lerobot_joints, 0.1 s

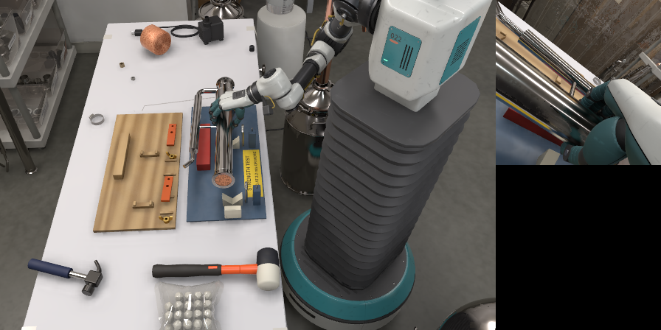R joints -35 28 125 -30 -62 74, 299 -404 871, 22 -21 -95, 70 -65 30, 36, tips 17 23 124, 21 73 125, 4 74 126, -13 77 121, -28 87 110. Torso joints 391. Base. Camera 959 404 1870, -45 -48 -76, -73 69 0
{"j1.pos": -34.8, "j2.pos": 27.8, "j3.pos": 124.6, "j4.pos": -29.7, "j5.pos": -62.2, "j6.pos": 74.0, "grip.pos": 37, "thumb_x.pos": 17.3, "thumb_y.pos": 22.9, "thumb_z.pos": 124.1, "index_x.pos": 21.1, "index_y.pos": 73.2, "index_z.pos": 125.0, "middle_x.pos": 3.8, "middle_y.pos": 74.0, "middle_z.pos": 125.8, "ring_x.pos": -12.6, "ring_y.pos": 77.1, "ring_z.pos": 121.3, "little_x.pos": -27.5, "little_y.pos": 87.0, "little_z.pos": 109.5, "t1.pos": 391.2, "forward.pos": 0.0, "left.pos": 0.0, "turn_left.pos": 0.0}

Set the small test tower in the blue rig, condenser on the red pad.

{"j1.pos": -37.2, "j2.pos": 23.3, "j3.pos": 124.6, "j4.pos": -33.9, "j5.pos": -59.4, "j6.pos": 73.6, "grip.pos": 22, "thumb_x.pos": 17.2, "thumb_y.pos": 49.5, "thumb_z.pos": 116.1, "index_x.pos": 20.8, "index_y.pos": 58.0, "index_z.pos": 121.3, "middle_x.pos": 4.1, "middle_y.pos": 66.5, "middle_z.pos": 123.3, "ring_x.pos": -12.4, "ring_y.pos": 73.8, "ring_z.pos": 120.7, "little_x.pos": -27.6, "little_y.pos": 87.0, "little_z.pos": 109.5, "t1.pos": 391.5, "forward.pos": 0.0, "left.pos": 0.0, "turn_left.pos": 0.0}
